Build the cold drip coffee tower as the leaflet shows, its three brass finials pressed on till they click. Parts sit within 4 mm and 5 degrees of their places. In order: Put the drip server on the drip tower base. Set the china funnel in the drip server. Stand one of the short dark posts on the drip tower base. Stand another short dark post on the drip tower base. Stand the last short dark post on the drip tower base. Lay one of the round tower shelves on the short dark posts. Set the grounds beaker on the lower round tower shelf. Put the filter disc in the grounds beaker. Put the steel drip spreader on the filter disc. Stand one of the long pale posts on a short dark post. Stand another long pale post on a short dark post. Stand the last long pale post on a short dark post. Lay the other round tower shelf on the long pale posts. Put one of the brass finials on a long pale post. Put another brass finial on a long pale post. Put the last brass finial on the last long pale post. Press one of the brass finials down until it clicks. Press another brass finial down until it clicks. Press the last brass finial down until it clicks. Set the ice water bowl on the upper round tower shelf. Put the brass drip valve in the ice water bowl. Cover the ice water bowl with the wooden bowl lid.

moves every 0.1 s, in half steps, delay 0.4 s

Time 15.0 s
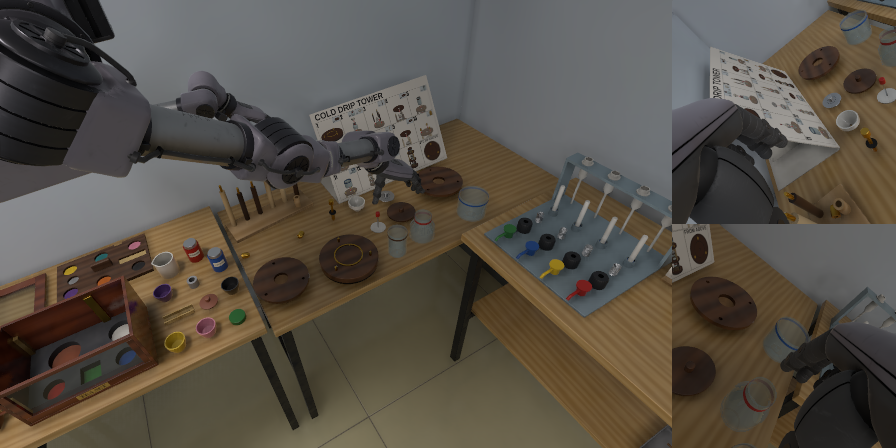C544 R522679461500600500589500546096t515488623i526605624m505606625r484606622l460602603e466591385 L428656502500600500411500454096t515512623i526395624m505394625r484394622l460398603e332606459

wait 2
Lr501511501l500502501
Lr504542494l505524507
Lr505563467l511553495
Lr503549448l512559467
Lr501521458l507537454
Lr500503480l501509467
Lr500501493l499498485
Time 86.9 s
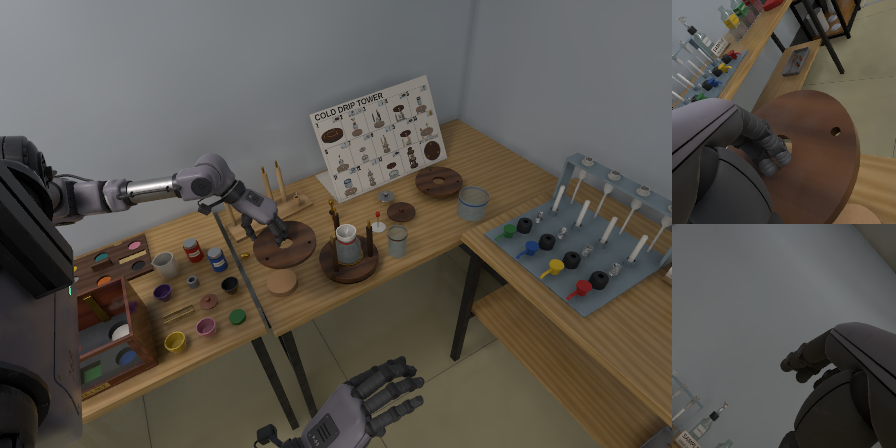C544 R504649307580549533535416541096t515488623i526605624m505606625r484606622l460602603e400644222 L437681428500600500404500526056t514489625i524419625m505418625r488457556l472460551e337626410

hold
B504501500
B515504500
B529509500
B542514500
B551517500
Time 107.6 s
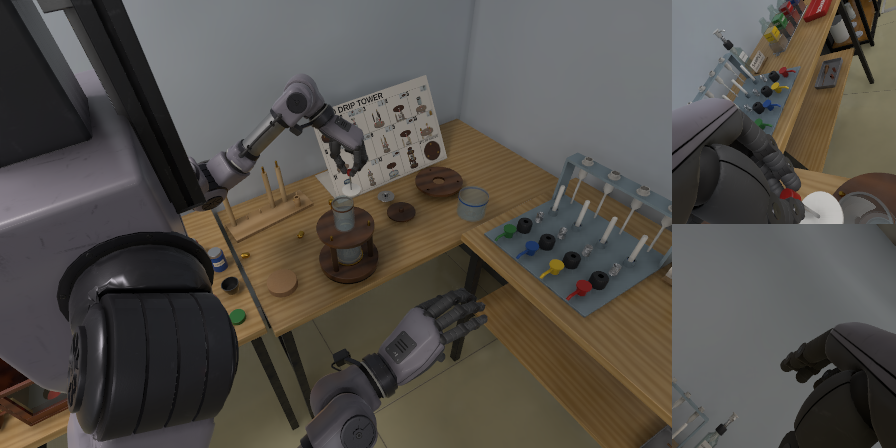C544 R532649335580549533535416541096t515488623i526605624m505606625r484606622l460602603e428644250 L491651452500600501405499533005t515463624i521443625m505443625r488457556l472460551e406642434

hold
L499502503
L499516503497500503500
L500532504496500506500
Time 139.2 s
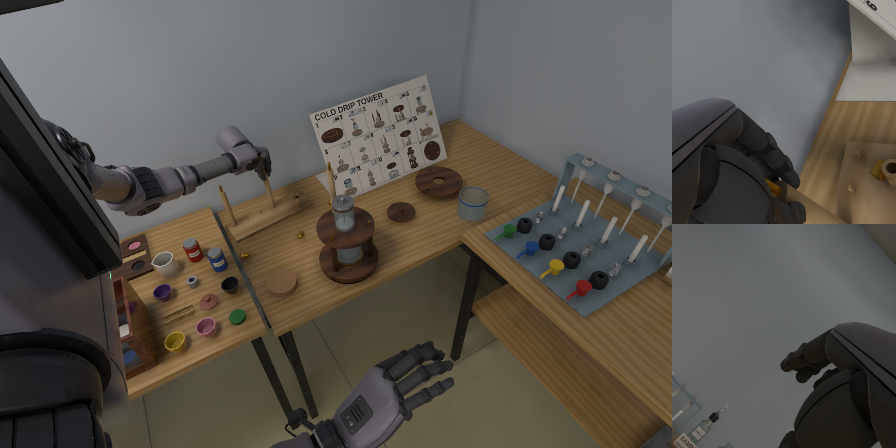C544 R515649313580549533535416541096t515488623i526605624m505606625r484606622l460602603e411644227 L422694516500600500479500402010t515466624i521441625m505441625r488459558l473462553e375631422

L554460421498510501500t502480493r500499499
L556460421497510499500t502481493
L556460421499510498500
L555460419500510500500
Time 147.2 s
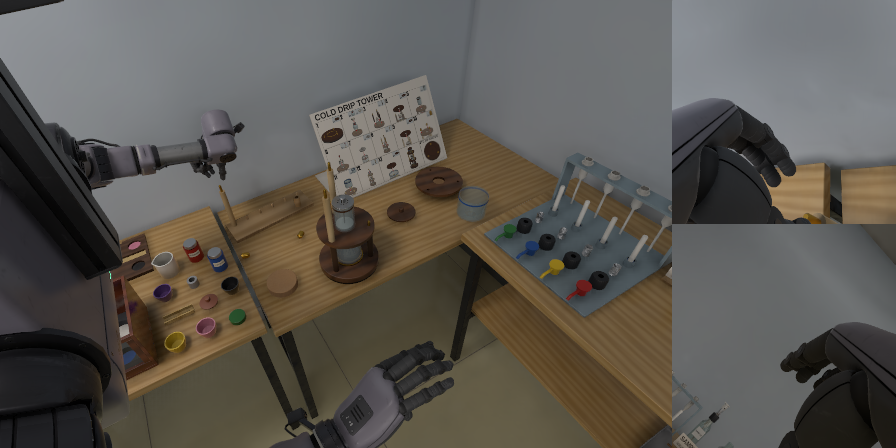C544 R515649313580549533535416541096t515488623i526605624m505606625r484606622l460602603e411644227 L390677497501600500584499446036t515479624i523428625m505428625r489460566l473462559e352615426

L502556499t500492499i500503500m500503499r500500499l500500499
L501542502t500501500i500501500m500501500r500500501l500501500
L500522500t500494499i500505499m500504499r500500499l500500499
L500506500t500503501i500501500m500499501r500500501l500500501
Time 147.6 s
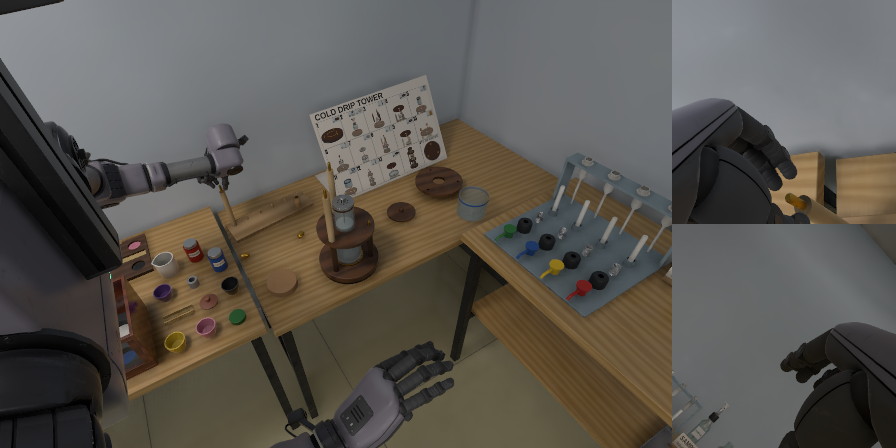C544 R515649313580549533535416541096t515488623i526605624m505606625r484606622l460602603e410644227 L390687495499600500584501447028t515474624i522431625m505432625r489460566l473462559e356625421

Li500499500
Lt500501501i500500501m500500501
L500500500t500496500i500504500m500505500
Lt500494500i500505500m500506500
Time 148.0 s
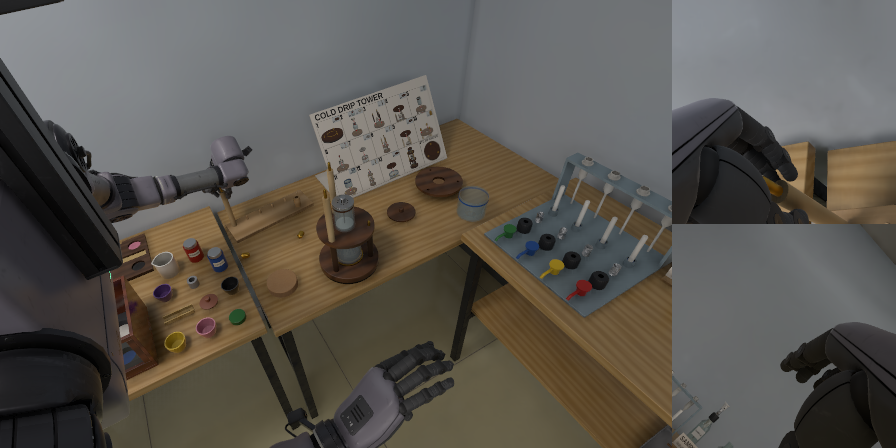C544 R515649313580549533535416541096t515488623i526605624m505606625r484606622l460602603e410644227 L390695495499600500584501446021t515471624i522434625m505435625r489460565l473462559e362631417

Lt500494500i499506500m500506500
Lt500495500i500505500m500505500
Lt500495498i500503499m500503498r500500499l500500499
Lt501487496i500505498m500506497r500500497l500500498
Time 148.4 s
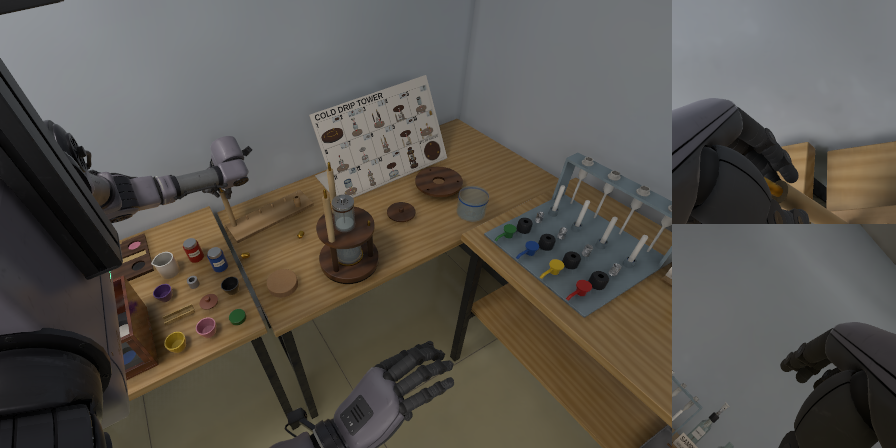C544 R515649313580549533535416541096t515488623i526605624m505606625r484606622l460602603e411644227 L390695495499600500584501446020t515471625i522436626m505436626r489460566l473462560e362632417

Lt502481493i499508497m500508496l500500497
Lt502481493i499509497m500509496r500500497
Lm500510496r500500497l500500498
L500500500t501481493i499510496m500511495r500500497l500500498
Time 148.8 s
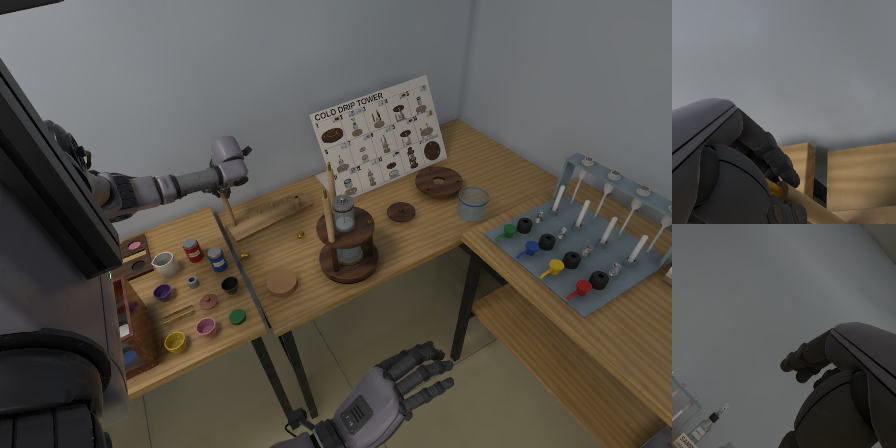C544 R515649313580549533535416541096t515488623i526605624m505606625r484606622l460602603e411644227 L390695496499600500584501446012t515467624i522440625m505440625r489460566l473462559e362632417

Lr500500497l500500498
Lr500499497l500500498
L500494500
L505464502500502500500r500499498l500499498
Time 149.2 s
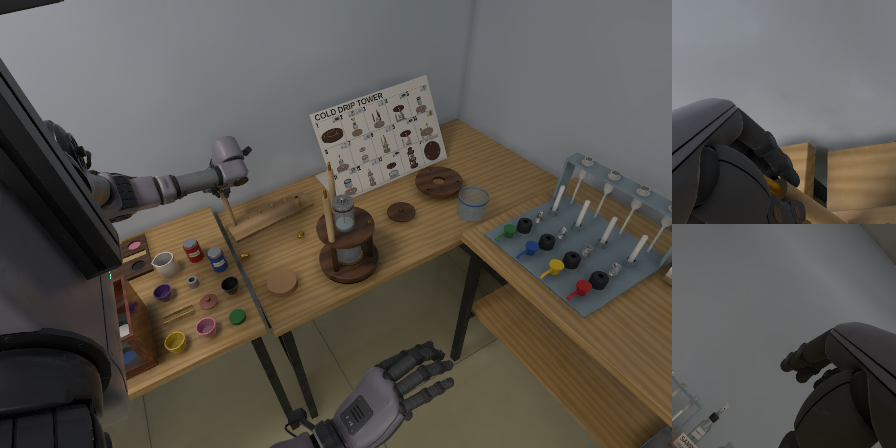C544 R515649313580549533535416541096t515488623i526605624m505606625r484606622l460602603e411644227 L390695496499600500584501446010t516465624i522440625m505440625r489460562l473462556e362632417

L518436508500508500500
L551438520500518500500r500499498l500499498
L585456528500530500500
L605468530499536498500
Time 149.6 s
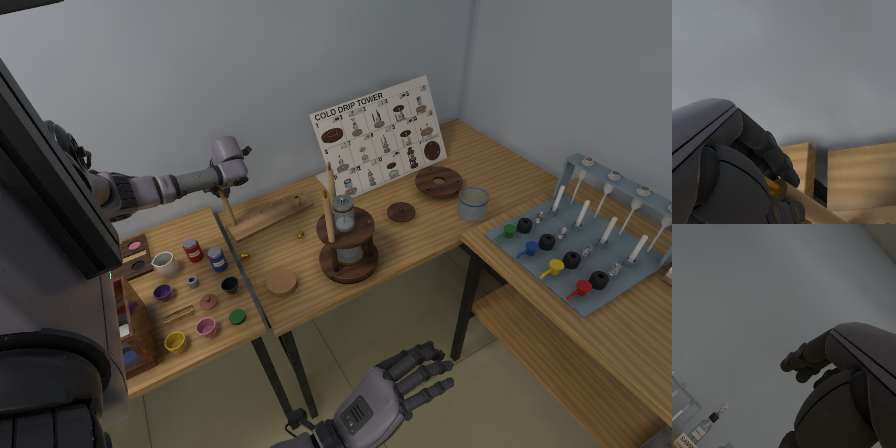C544 R515649313580549533535416541096t515488623i526605624m505606625r484606622l460602603e411644227 L390694495499600500584501446009t515465624i522440625m505440625r488459558l473462554e362631417

L606472532500536500500r500499499l500499499
L605472535500536500500
L607474534500536500500
L605474535502538499500
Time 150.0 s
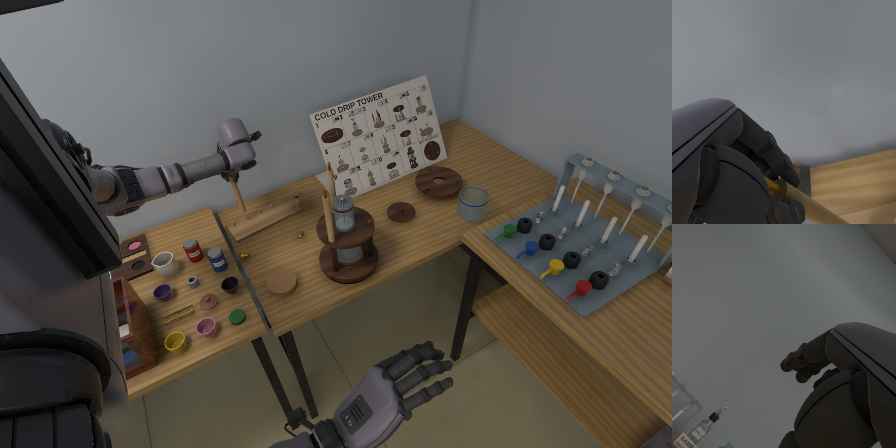C544 R515649313580549533535416541096t515488623i526605624m505606625r484606622l460602603e410644227 L403682500499600500575501433009t515465624i522440625m505440625r488458556l473461552e365630420

L607472534502538499500
L604472531502536499500
L605474528502538499500
L603474518502538499500
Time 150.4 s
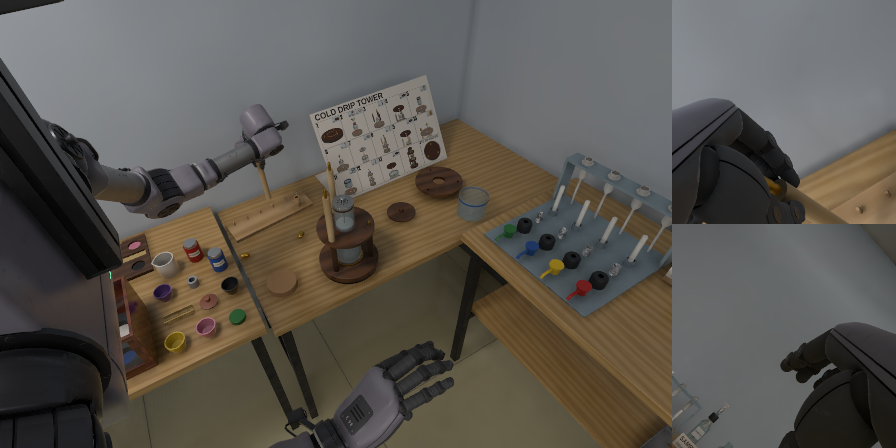C544 R515649313580549533535416541096t515488623i526605624m505606625r484606622l460602603e410644227 L426676507499600500554500416009t515465624i522440625m505440625r488457555l472460551e386633421

L600472506502540499500
L593470490502540499500
L585472476500540500500
L576472458499538498500
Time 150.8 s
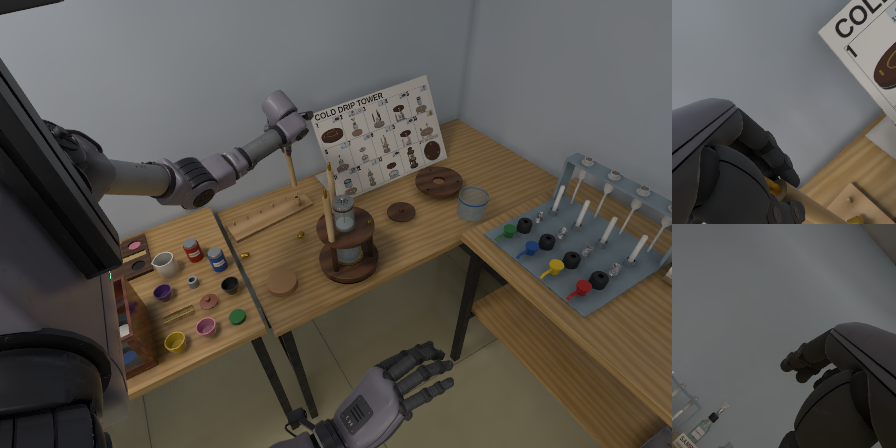C544 R515649313580549533535416541096t515488623i526605624m505606625r484606622l460602603e410644227 L448670514499600500528500404009t515465624i522440625m505440625r488457555l472460551e406629422

L572470444499540498500
L563472427500538500500
L556474416500538500500
L551476408500538500500
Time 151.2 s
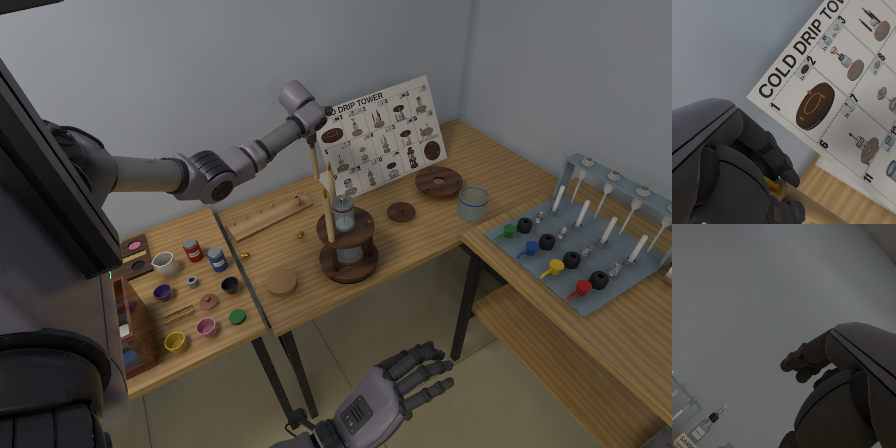C544 R515649313580549533535416541096t515488623i526605624m505606625r484606622l460602603e410644227 L468664511499600501499501400009t515465624i522440625m505441625r488457555l472460551e418625421

L547474403497536499500
L546472397497536499500
L546472397498538501500
L546476401498536501500
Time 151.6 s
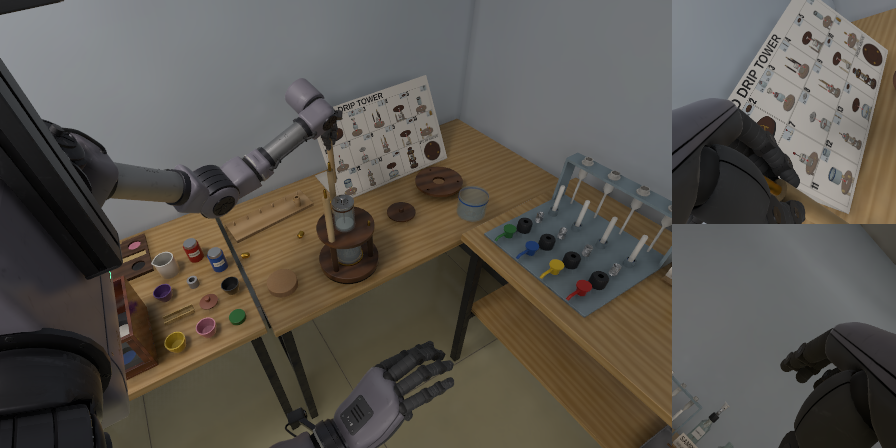C544 R515649313580549533535416541096t515488623i526605624m505606625r484606622l460602603e410644227 L481658495500600502471501404009t515465624i522440625m505441625r488457555l472460551e419631415

L546474401498536501500
L545474399498538501500
L543474404497536499500
L539478417497530499500
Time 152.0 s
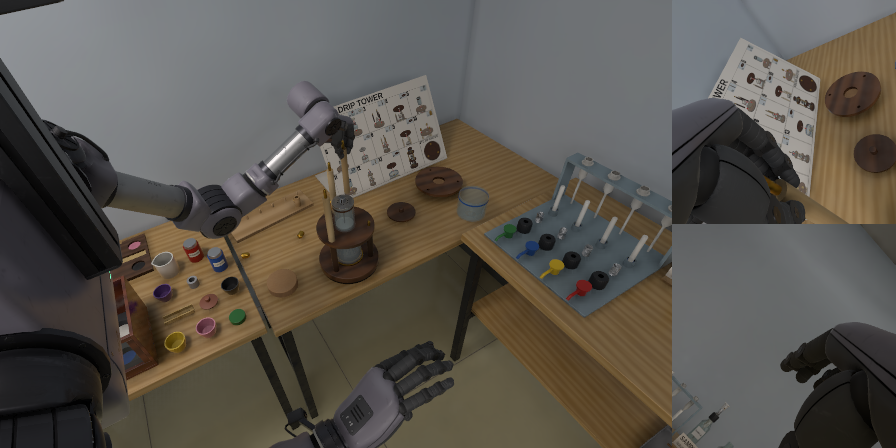C544 R515649313580549533535416541096t515488623i526605624m505606625r484606622l460602603e410644227 L491652473500600501446501416009t515465624i522440625m505441625r488457555l472460551e421637406

L529484438500522500500
L516490465500512500500
hold
hold
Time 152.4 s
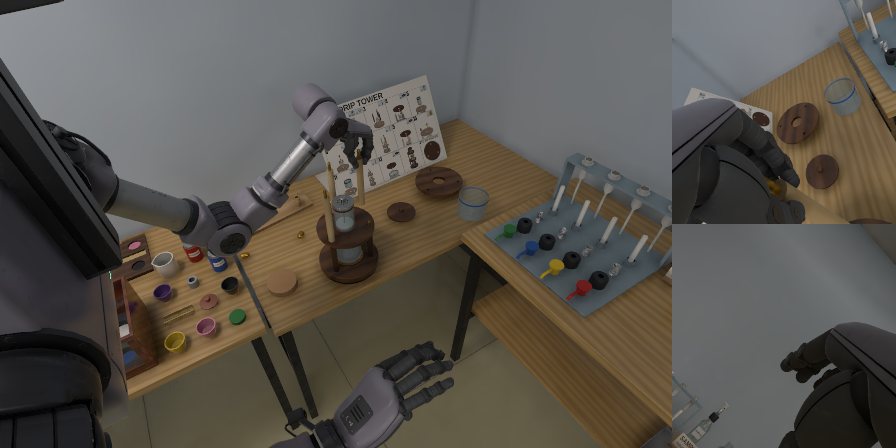C544 R515649313580549533535416541096t515488623i526605624m505606625r484606622l460602603e410644227 L500647455501600501428501431009t515465624i522440625m505441625r488457555l472460551e427640395

hold
L500516500
L497530499
L497540499500502500500
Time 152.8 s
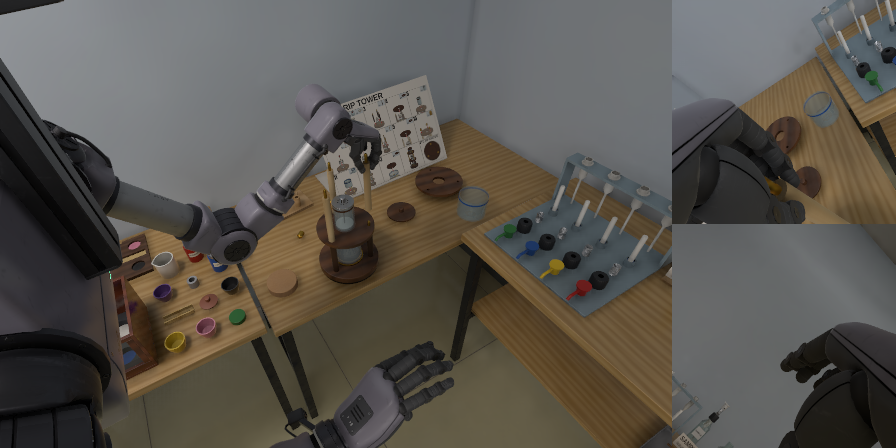C544 R515649313580549533535416541096t515488623i526605624m505606625r484606622l460602603e410644227 L504644446501600501421501439009t515465624i522440625m505441625r488457555l472460551e431640389

L498540501
L500536500502500499500
L500528500
L500524500
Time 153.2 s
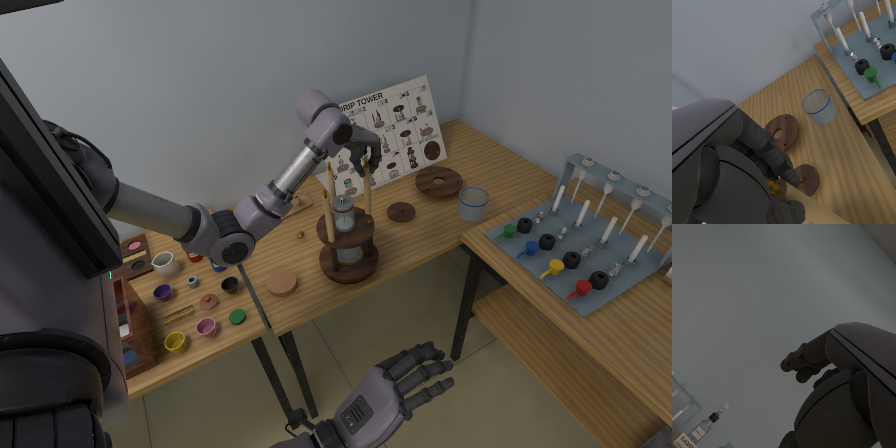C544 R515649313580549533535416541096t515488623i526605624m505606625r484606622l460602603e411644227 L504649446501600501421501439009t515465624i522440625m505441625r488457555l472460551e430641389

L500516500
L500510500
hold
hold
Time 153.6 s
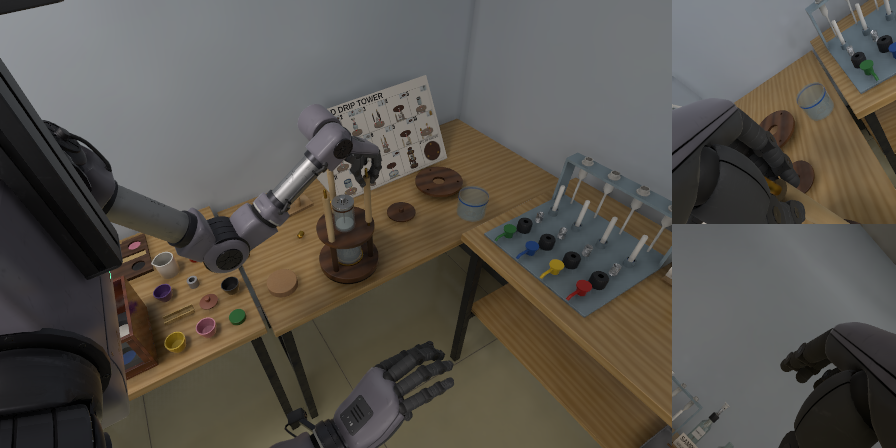C544 R515649313580549533535416541096t515488623i526605624m505606625r484606622l460602603e411644227 L504656446501600502421502439009t515465624i522440625m505440625r488457555l472460551e427643387

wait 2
L500508500
L500514500t502485495i499507498m500508497
L500512500t500495499i500502500m500503499
Lt500501500i500499500m500499500
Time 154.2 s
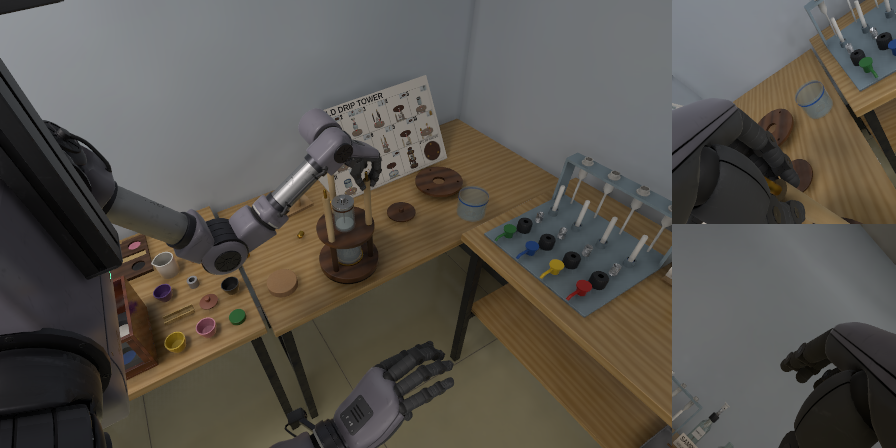C544 R515649313580549533535416541096t515488623i526605624m505606625r484606622l460602603e411644227 L504658446501600502421502439009t515465624i522440625m505441625r488457555l472460551e426644387

hold
Lm500499500
Lt500501500i500499500
Lt500503500i500497500m500497500
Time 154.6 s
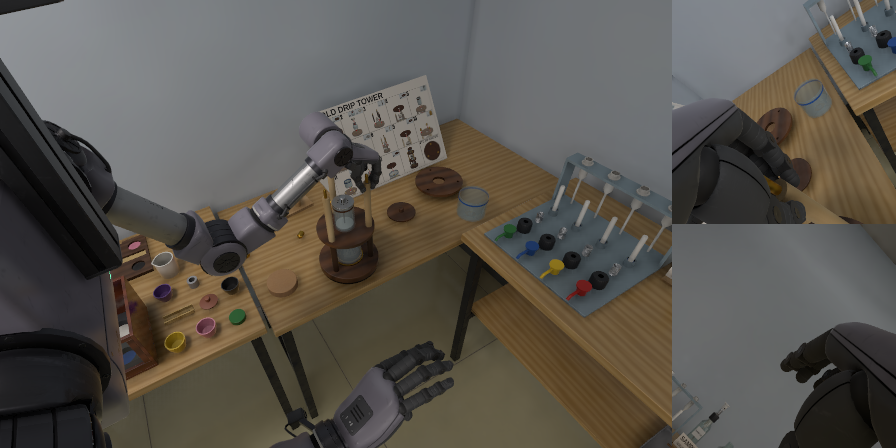C544 R515649313580549533535416541096t515488623i526605624m505606625r484606622l460602603e411644227 L504660447501600502421502439011t515466624i522440625m505440625r488457555l472460551e425645386

Lt500505500i501494500m500495500r500501503l500501502
Lt500505500i500496500r500501505l500501504
Lt500503500r500501505l500501504
L500494500r500501506l500501505
L500464500r500501505l500501504
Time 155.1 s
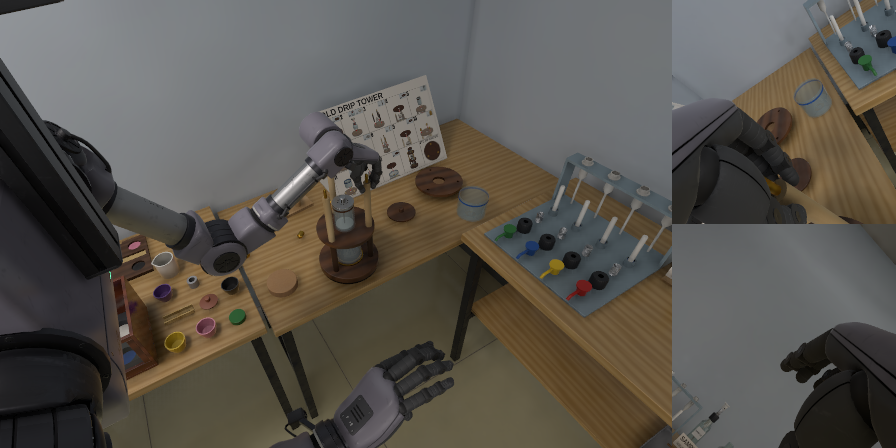C544 R515649313580549533535416541096t515488623i526605624m505606625r484606622l460602603e411644227 L504660447501600502421502439015t515468624i522438625m505438625r488457555l472460551e425645386

L498434501500502500500t500502500i500498500m500498500r500501504l500501503
L492428508500510500500t500505500i500495500m500495500l500500502
L482442514498520501500t500508500i501492500m500492500l500500501
L473466518498530501500t500510500i501490500m500490500
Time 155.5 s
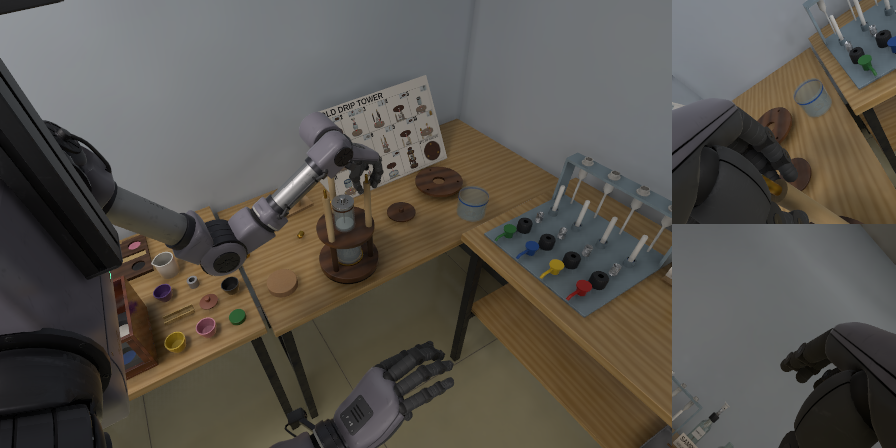C544 R515649313580549533535416541096t515488623i526605624m505606625r484606622l460602603e411644227 L504659446501600502421502439024t515473624i522434625m505434625r488459562l473462556e425645386

L470488521500536500500t500511500i501489500m500489500
L470500521500536500500t500511500i501489500m500489500r500500501
L471504518498532501500t500512500i501489500m500489500
L483502511498520501500t500510500i501490500m500491500
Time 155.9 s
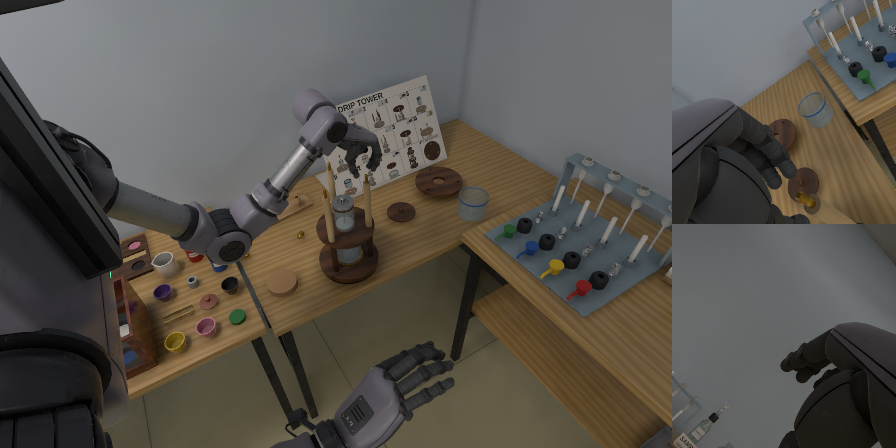C544 R515649313580549533535416541096t515488623i526605624m505606625r484606622l460602603e411644227 L502646448501600501416502445033t515477624i523429625m505429625r489460565l473462559e427641393

L495500504t500507500m500494500
hold
L500500500
hold
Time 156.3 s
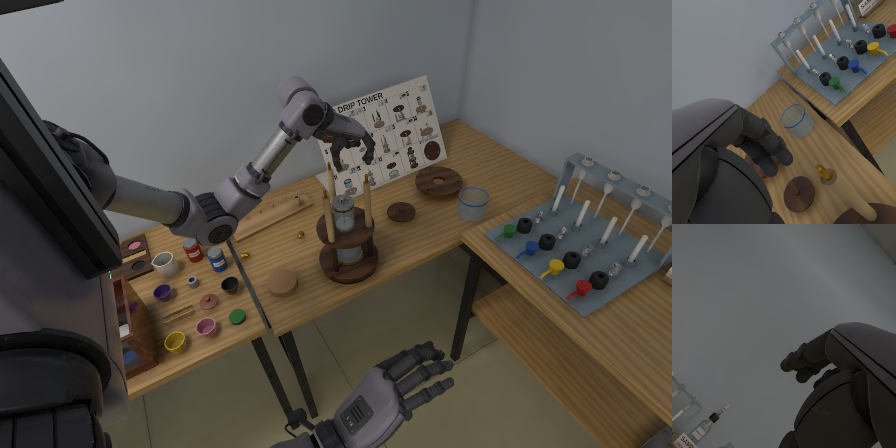C544 R515649313580549533535416541096t515488623i526605624m505606625r484606622l460602603e411644227 L495645452501600501405501468061t515491624i524415625m505415626r489460566l473462559e417640405

B503504498
B507511495
B512519490
B516527486
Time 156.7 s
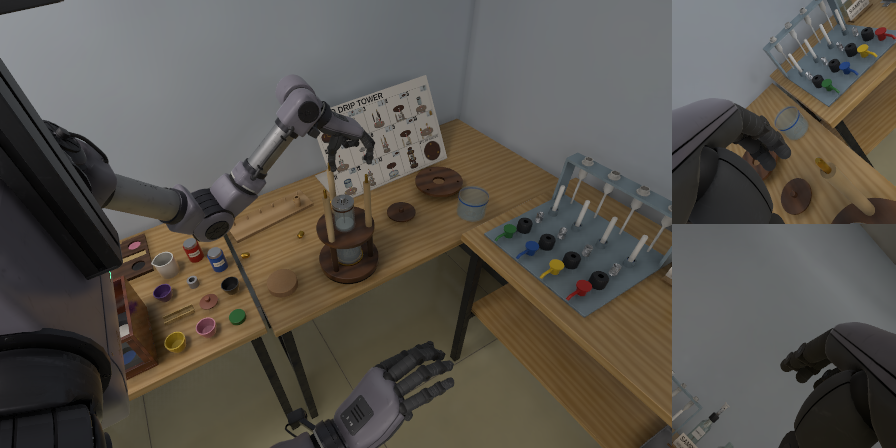C544 R515649313580549533535416541096t515488623i526605624m505606625r484606622l460602603e411644227 L495645452501600500404501471074t515498624i525409625m505409626r489460566l473462559e416639406

B520534483
B524540480
B529545477
B532550475
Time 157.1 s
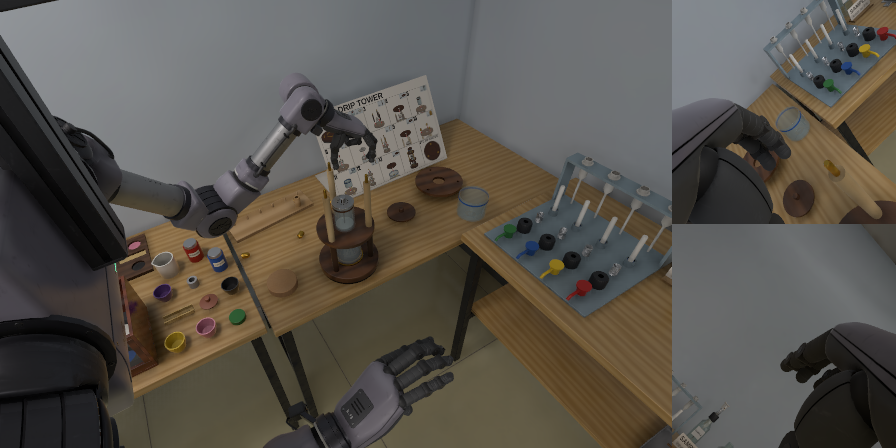C544 R515649316581549532535416541096t515488623i526605624m505606625r484606622l460602603e410644232 L497645456501600500404501472074t515498624i525409625m505409625r489460566l473462559e418639411

B534554472
B536558470
B537559470
B537559470
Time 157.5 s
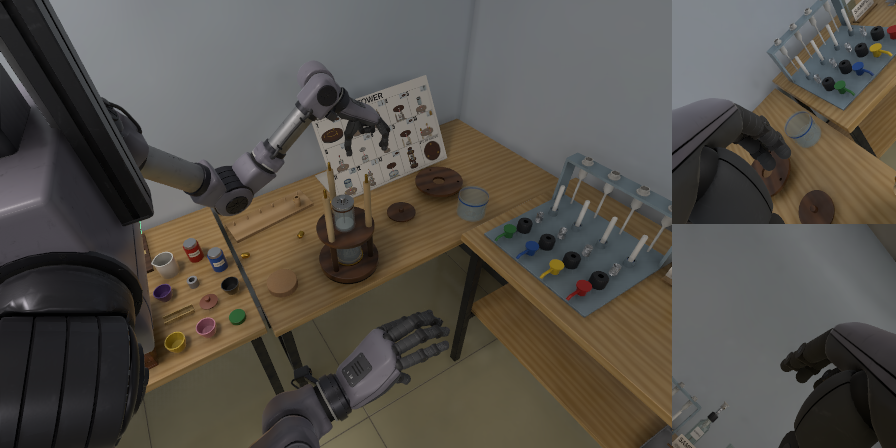C544 R517649328582550527538416538096t515488623i526605624m505606625r484606622l460602603e407644251 L507645469501600500402501478074t515498624i525409625m505409625r489460566l473462559e425639429

B537558470
B537559470
B536558471
B533553473
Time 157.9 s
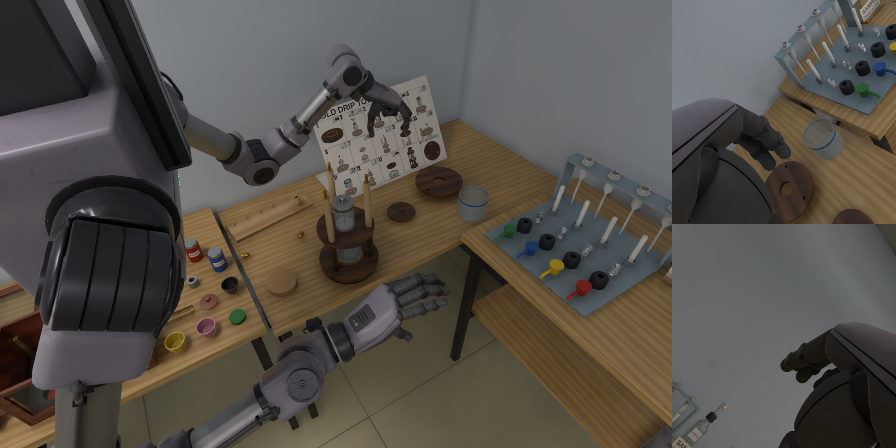C544 R521649348585549520541416535096t515488623i526605624m505606625r484606622l460602603e405644280 L523645489501600500401501486074t515498624i525409625m505409625r489460566l473462559e438639456

B532550474
B528544477
B525540480
B520533483
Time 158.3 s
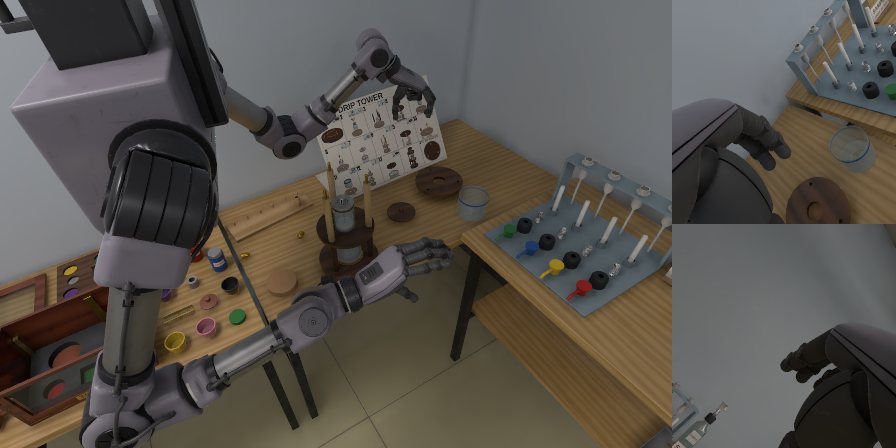C544 R527649367586549513544416531096t515488623i526605624m505606625r484606622l460602603e405644309 L542644508501600501400501495074t515498624i525409625m505409625r489460566l473462559e454639481

B516526486
B511519490
B507512494
hold
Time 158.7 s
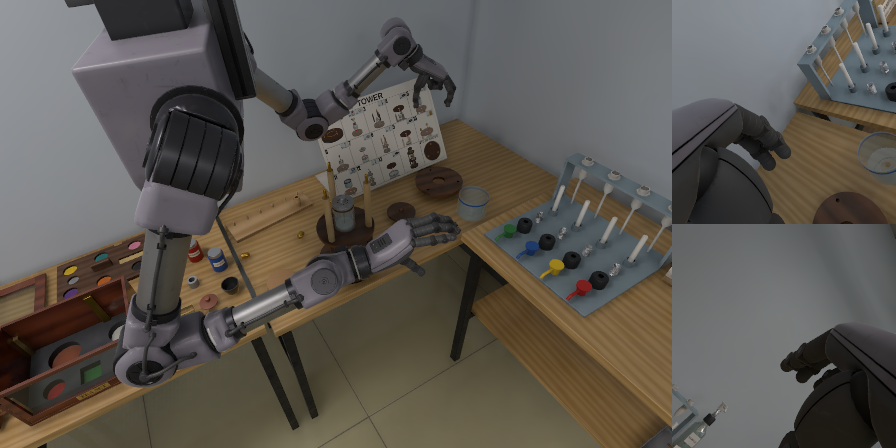C544 R533649381587549507546416528096t515488623i526605624m505606625r484606622l460602603e407644332 L558645520501600500400501502074t515498624i525409625m505409625r489460566l473462559e469639501

hold
hold
hold
hold
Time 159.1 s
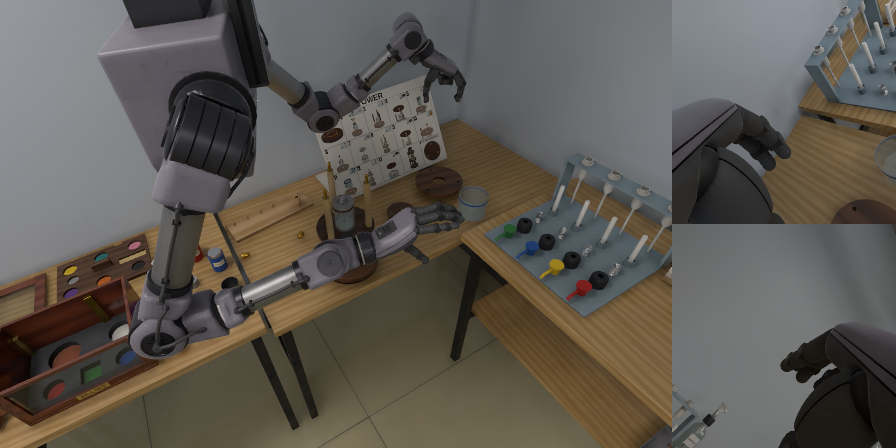C544 R536649388587549504547416526096t515488623i526605624m505606625r484606622l460602603e409644343 L565645526501600500400501506074t515498624i525409625m505409625r489460566l473462559e475639509

hold
hold
L497530503500504500500
L493562509500510500500
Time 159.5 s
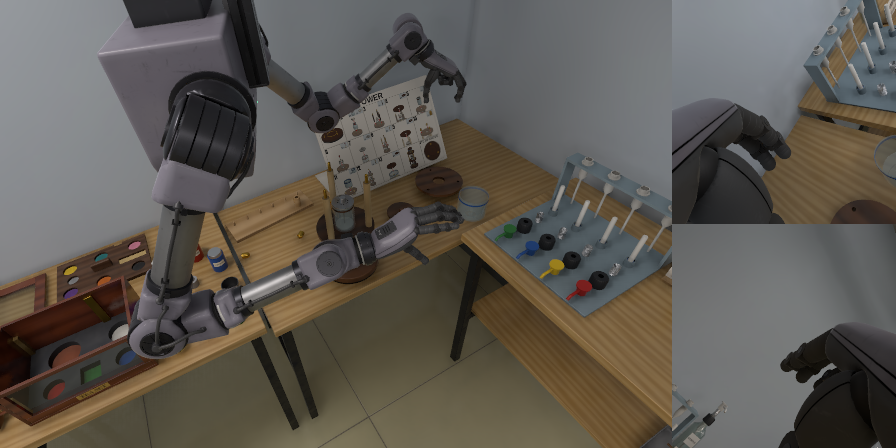C544 R536649387587549504547416526096t515488623i526605624m505606625r484606622l460602603e409644343 L565645525501600500400501506074t515498624i525409625m505409625r489460566l473462559e475639509

L489588511500514500500
L490596513500514500500
L490598513500514500500
L490598513500516500500
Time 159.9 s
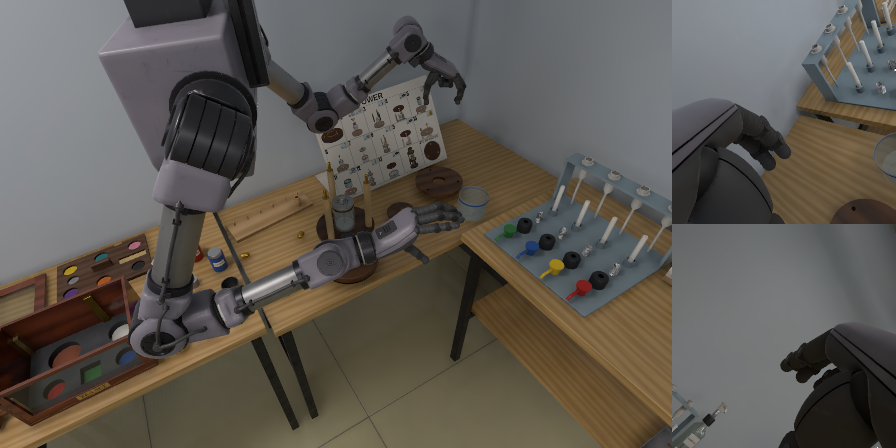C544 R536649387587549504547416526096t515488623i526605624m505606625r484606622l460602603e409644343 L565649526501600500400501508074t515498624i525408625m505409625r489460566l473462559e474640509

L488600513500516500500
L490598513500514500500
L490598513500514500500
L490598513500516500500
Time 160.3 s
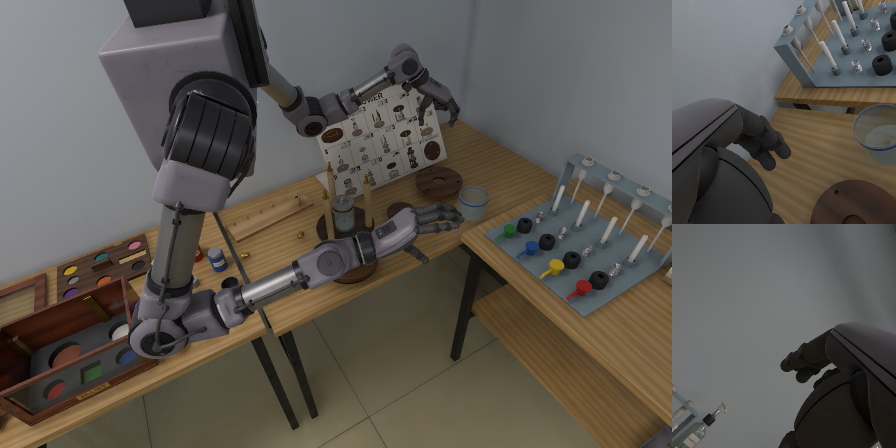C544 R536649387587549504547416526096t515488623i526605624m505606625r484606622l460602603e409644343 L563669528500600500402500518074t515498624i525408625m505409625r489460566l473462559e467643511

L490596513500516500500
L492590512500514500500
L493576509502510499500
L494554507502508499500
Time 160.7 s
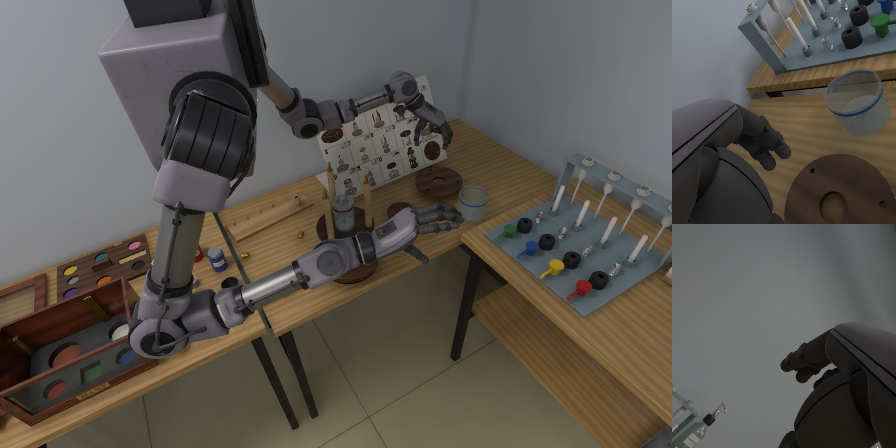C544 R536649387587549504547416526096t515488623i526605624m505606625r484606622l460602603e409644343 L561691531500600500405500530074t515498624i525408625m505409625r489460566l473462559e463644511

L495530504
hold
hold
hold
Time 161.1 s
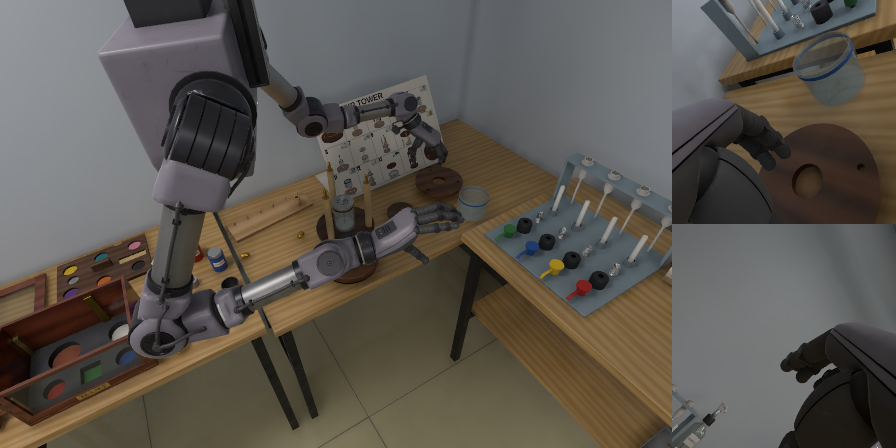C544 R536649387587549504547416526096t515488623i526605624m505606625r484606622l460602603e409644343 L559708534500600500408500539074t515498624i525408625m505409625r489460566l473462559e467643510

hold
hold
L499500498
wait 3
L501522502
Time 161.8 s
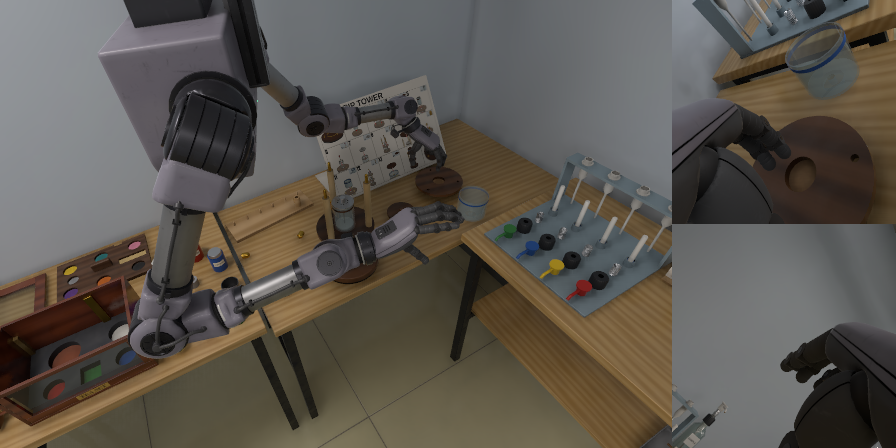C544 R536649387587549504547416526096t515488623i526605624m505606625r484606622l460602603e409644343 L558711534500600500408500540074t515498624i525408625m505409625r489460566l473462559e468643510

L501544502499502498500
L502552499
L501548502500500500500
L501538502
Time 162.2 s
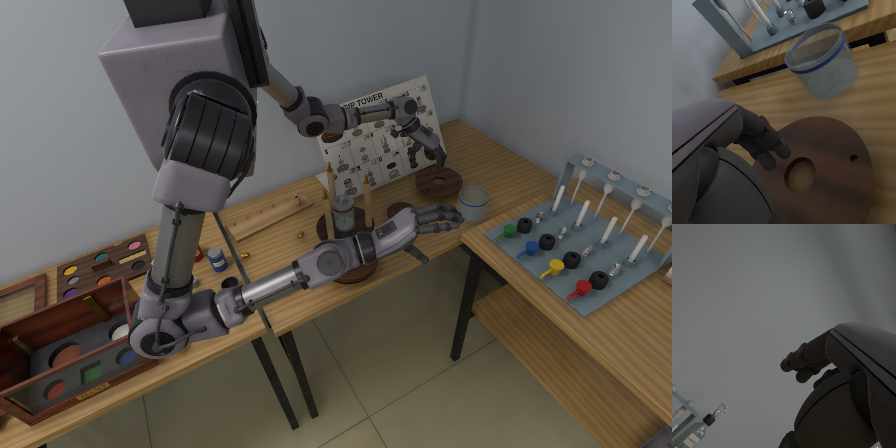C544 R536649387587549504547416526096t515488623i526605624m505606625r484606622l460602603e409644343 L558711534500600500408500540074t515498624i525408625m505409625r489460566l473462559e468643510

L500528500
L499516498
hold
hold
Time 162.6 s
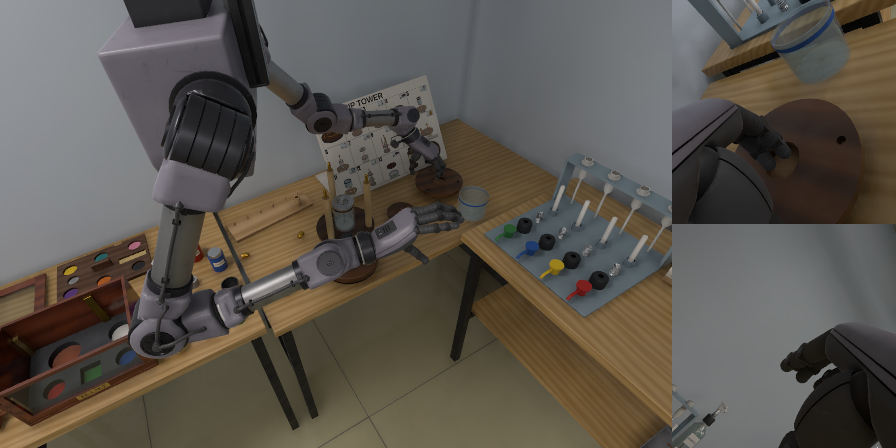C544 R536649387587549504547416526096t515488623i526605624m505606625r484606622l460602603e409644343 L559722534500600500408500540074t515498624i525408625m505409625r489460566l473462559e474640509

Lt500498500i500503500m500502500
Lt500494500i499506500m500505500
Lt500491500i499509500m500509500
Lt500490500i499510500m500511500
Lt500489500i499511500m500511500
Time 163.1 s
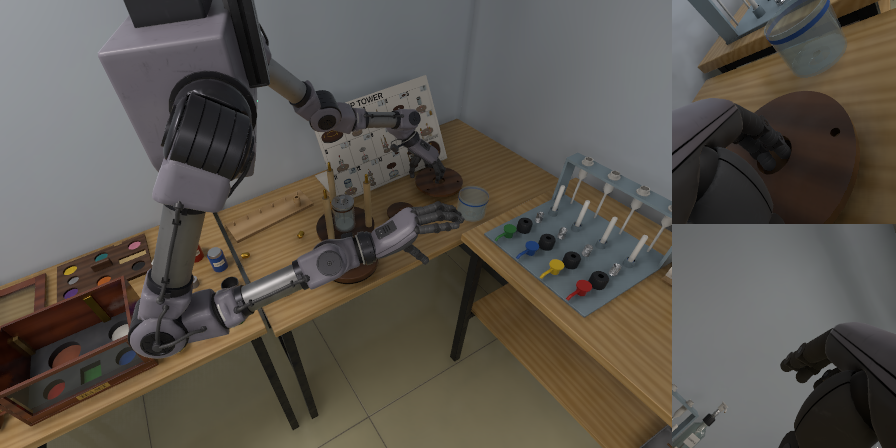C544 R536649387587549504547416526096t515488623i526605624m505606625r484606622l460602603e409644343 L559724534500600500408500540074t515498624i525409625m505409625r489460566l473462559e477639509

Lt500499500i500501500m500500499
Lt501484499i500505500m500505499r500500498l500500499
Lt503468495i499512499m500512497r500500497l500500497
Lt504458490i498519497m500519495r500500497
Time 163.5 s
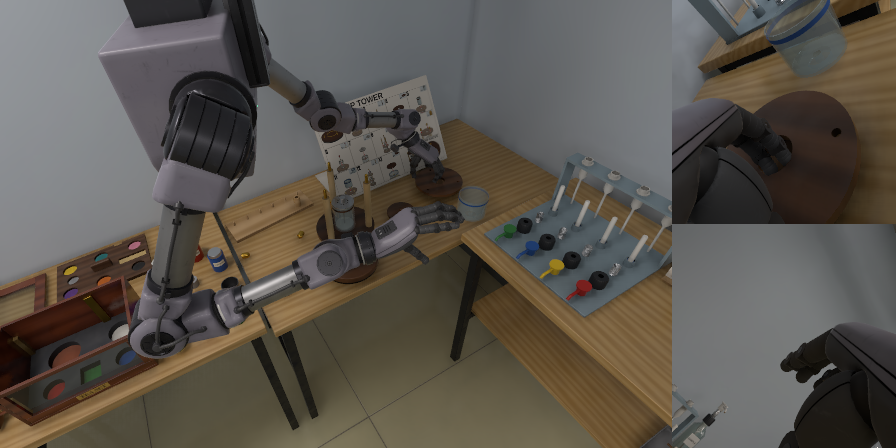C544 R536649387587549504547416526096t515488623i526605624m505606625r484606622l460602603e409644343 L559724534500600500408500540059t515491624i524417625m505417625r489460566l473462559e477639509

Lt504461490i498520497r500500497l500500498
Lt504460489i498523496m500522494r500500497l500500498
Lr500500497l500500498
Lr500500497l500500498
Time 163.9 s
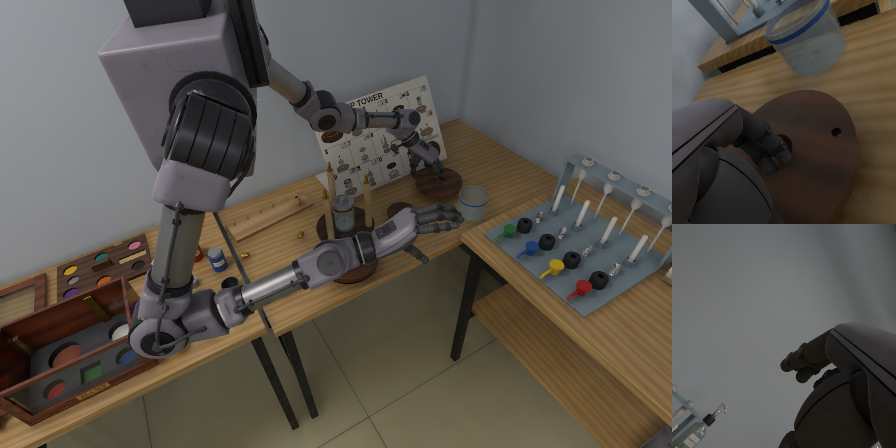C544 R536649387587549504547416526096t515488623i526605624m505606625r484606622l460602603e409644343 L559724534500600500408500540057t515489624i524418625m505417625r489460564l473462557e477639509

L502494499
L502464495i498522496r500499497l500499498
L504430490
L508408477500498500500
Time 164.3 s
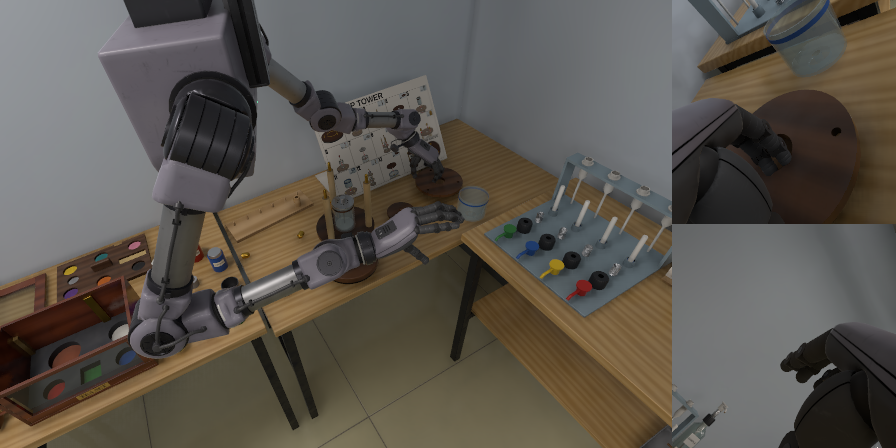C544 R536649387587549504547416526096t515488623i526605624m505606625r484606622l460602603e409644343 L559724534500600500408500540056t515488624i524418625m505417625r489460560l473462555e477639509

L512396465t504459489m500521495r500499499l500499498
L515394457497496499500
L515394457
L516394459500498500500
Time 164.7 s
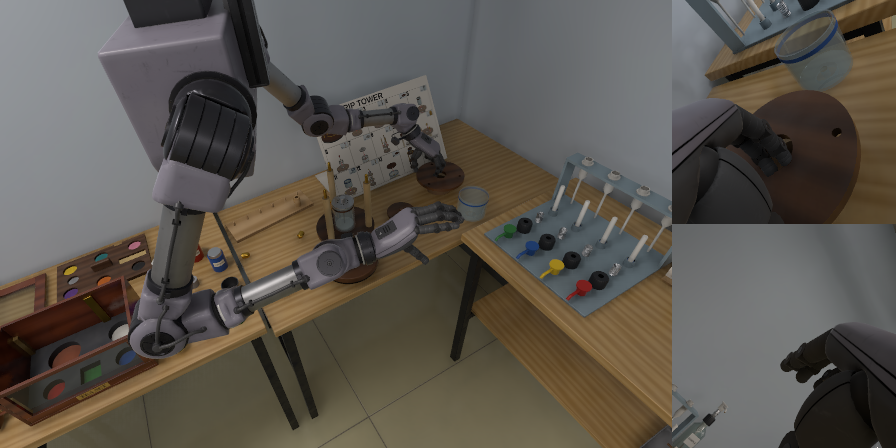C544 R536649387587549504547416526096t515488623i526605624m505606625r484606622l460602603e409644343 L559714532500600500408500540056t515489624i524418625m505417625r488459557l473461553e471642509

L516394459500498500500
L516392459500496500500
L516396459
L517392458498498501500
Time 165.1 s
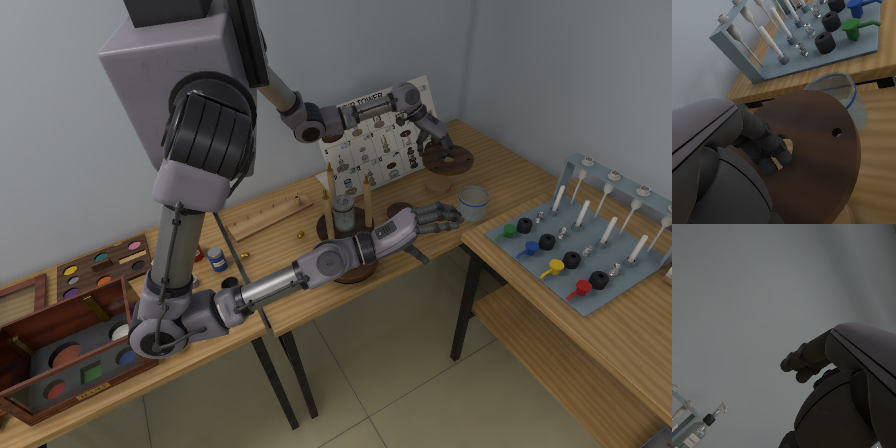C544 R536649387587549504547416526096t515488623i526605624m505606625r484606622l460602603e409644343 L562692524500600500407500538056t514489624i524418625m505417625r488458556l472461551e465646507

L516394459498498501500
L516394459500498500500
L514398460500498500500
L512414465498498501500
